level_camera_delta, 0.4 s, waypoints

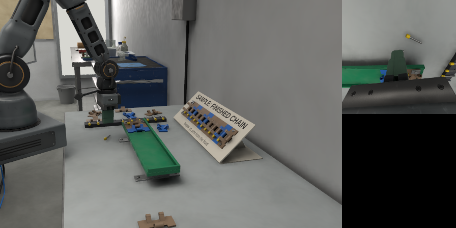R -225 369 1125, 0 100 0, -44 0 90, 0. Base. Camera 459, 1 29 96, 100 -2 0

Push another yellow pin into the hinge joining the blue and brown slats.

R488525503498448502530
